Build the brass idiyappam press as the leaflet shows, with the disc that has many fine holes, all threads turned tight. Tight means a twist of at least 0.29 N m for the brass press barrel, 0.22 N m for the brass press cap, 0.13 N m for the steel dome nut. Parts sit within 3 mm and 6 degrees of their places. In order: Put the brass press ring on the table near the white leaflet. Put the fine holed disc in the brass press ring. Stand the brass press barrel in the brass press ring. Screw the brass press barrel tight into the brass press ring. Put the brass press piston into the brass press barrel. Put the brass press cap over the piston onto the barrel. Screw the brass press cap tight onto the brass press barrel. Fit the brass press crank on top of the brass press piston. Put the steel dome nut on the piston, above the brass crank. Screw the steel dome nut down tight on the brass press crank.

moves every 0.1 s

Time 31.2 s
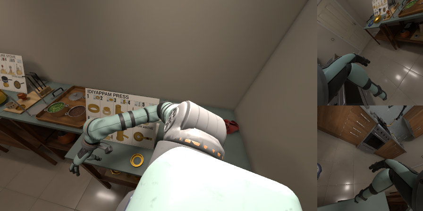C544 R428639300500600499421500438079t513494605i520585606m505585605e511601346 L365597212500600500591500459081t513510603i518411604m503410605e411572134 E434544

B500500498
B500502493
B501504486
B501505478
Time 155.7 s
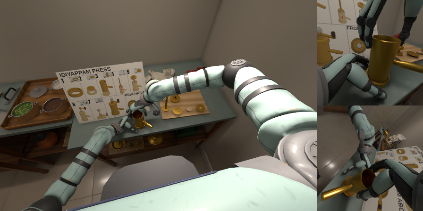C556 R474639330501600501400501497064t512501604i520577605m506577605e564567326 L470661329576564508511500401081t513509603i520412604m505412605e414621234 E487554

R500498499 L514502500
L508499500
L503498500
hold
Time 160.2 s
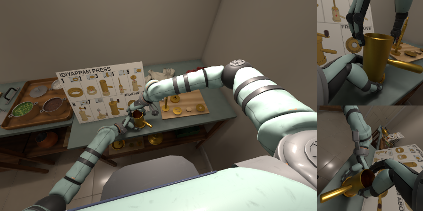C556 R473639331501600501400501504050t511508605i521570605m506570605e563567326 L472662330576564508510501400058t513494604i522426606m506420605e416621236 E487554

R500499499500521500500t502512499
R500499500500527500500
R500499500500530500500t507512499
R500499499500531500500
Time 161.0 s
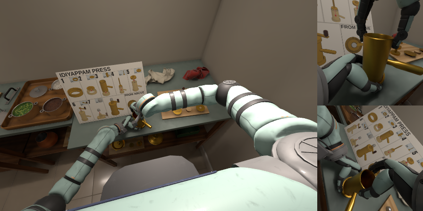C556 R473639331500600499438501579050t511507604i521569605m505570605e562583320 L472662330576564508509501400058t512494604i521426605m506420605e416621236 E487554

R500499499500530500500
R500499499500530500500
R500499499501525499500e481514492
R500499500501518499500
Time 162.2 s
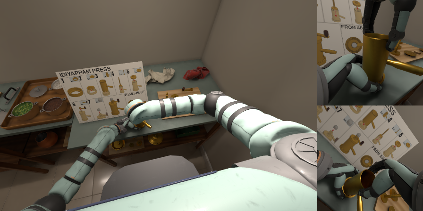C556 R473638331500600500478500598050t512507604i520570605m505570605e552592315 L472662330576564508509501400058t513494604i521426605m506420605e416621236 E487554

hold
hold
Rt505510500i499496500m500496500
Rt502503500i500499500m500499500
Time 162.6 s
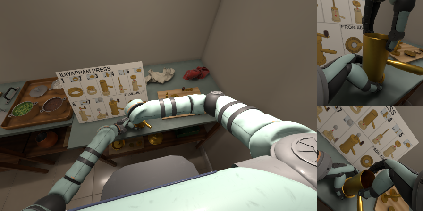C556 R473638332500600500478500598051t512506604i520569605m505569605e552592315 L472662330576564508509501400058t513494604i521426605m506420605e416621236 E487554

Rt500499500i500501500m500501500
Rt500499500i500502500
R501499500t500499500i500502500m500502500
Rt501499500i500503500m500503500
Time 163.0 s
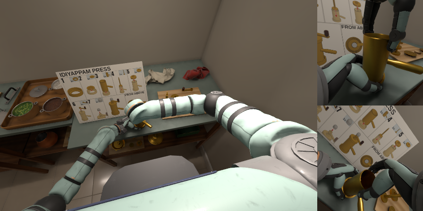C556 R473638332500600500479500598055t511504604i520571605m505571605e552592315 L472662330576564508510501400058t514494604i521426605m506420605e416621236 E487554

Rt501496500i500506500m500506500
Rt501495500i500506500m500506500
Rt501497500
Rt500500501
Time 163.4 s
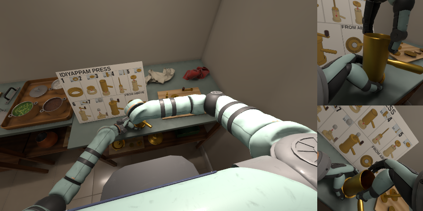C556 R473638332500600500479500598065t513499604i520577605m505577605e552592315 L472662330576564508510501400058t514494604i521426605m506420605e416621236 E487554

R500499499500499500500
R500499499500492500500
R501499500500487501500
R501500500500490501500 L501502500
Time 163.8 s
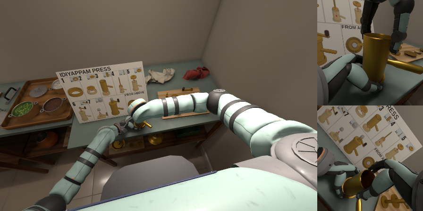C556 R473639332500600500467500594064t512501605i520577605m505577605e555590316 L472662330576564508510501400058t514494605i521426605m506420605e417621236 E487554

R501499500
hold
hold
Rt501501500i500497500m500497500
Rt501503500i500495500m500495500
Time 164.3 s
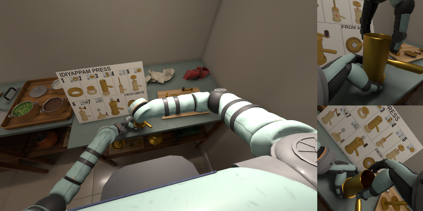C556 R473639332500600500466500594063t512501605i520577605m505577605e556590317 L472662330576564508510501400058t514494605i521426605m506420605e417621236 E487554

R500499499m500495500
Rt500503500i500495500m500495500
Rt500503500i500495500m500495500
Rt500503500i500495500m500495500
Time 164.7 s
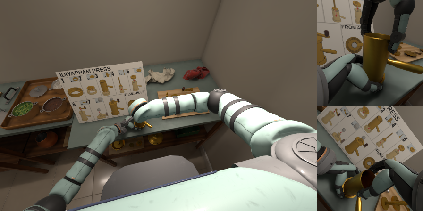C556 R473639331500600500466500594054t513504605i520570605m505570605e555590317 L472662330576564508510501400058t514494605i521426605m506420605e417621236 E487554

Rt500498500i500495500m500495500 Lt501471495i496511500m501517498
Rt500502500i499499500m500499500
Rt500511500i499496500m500496499
R501499499t501520498i499492499m500492498
Rt501521498i499490499m500490498
Rt501521498i499489499m500489498
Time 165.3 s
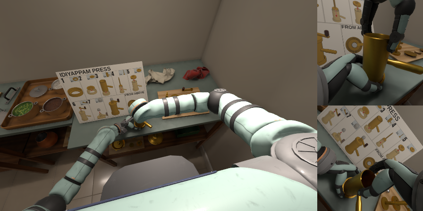C556 R473639331500600500466500594049t513506605i520568606m505568605e556590317 L472662330576564508510501400058t514494604i521426605m506420605e417621236 E487554

Ri499488499m500488498
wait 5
R501499499500501500500
R501499499500504500500
R501499500500507500500
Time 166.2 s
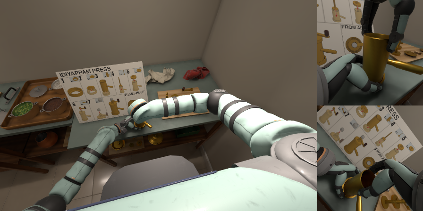C556 R473639331500600500470500595049t513506605i521568606m505568605e555590316 L472662330576564508510501400058t514494604i521426605m507420605e417621236 E487554

R501499500500510500500
R501499499500514500500e489506495
R501499499500515500500
R501499500500515500500
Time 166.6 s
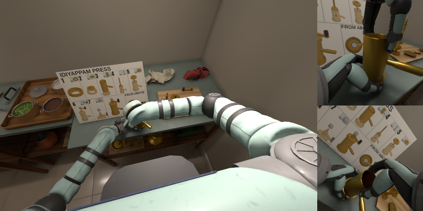C556 R473639331500600500489500599049t508507604i521567606m506569605e551593314 L473662330577564508509501400058t513494604i521426605m507420605e417621236 E487554

R502499500500516500500t508521498
R502499499500516500500
R502499499500516500500t511521498
R502499499500516499500
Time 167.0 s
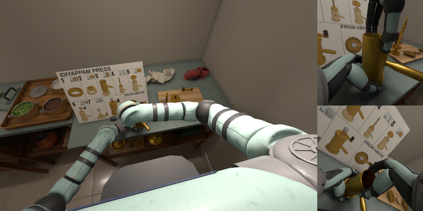C556 R473639331499600500511500599049t507507604i522567606m507569606e546598310 L473662330577564507509501400058t511494604i521427605m507420605e416621236 E487554

R502499499500516499500t512521498m498488497e486509489 Lt506471495
R502499499500516500500
R502499499500514500500t512521497i496489498
R501499499500511500500t506522497
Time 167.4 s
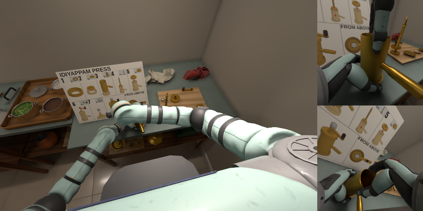C556 R473639331500600500531500595049t515506605i521568606m505568605e541601305 L473662330577564508509501400057t513493604i521428605m507420605e416621236 E487554

hold
R502499500
Rt503521497
hold
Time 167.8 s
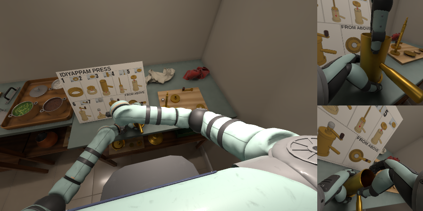C556 R473639331500600500533500594049t515506605i521568605m505568605e540602304 L473662330577564508509501400057t512493604i521428605m507420605e417621236 E487554

Rt502516499i498491499m500492499 Lt506471495m499517498
Rt501506500i499497500m500497500
Rt501500500i500501500m500501500
Rt501499500i500501500m500501500
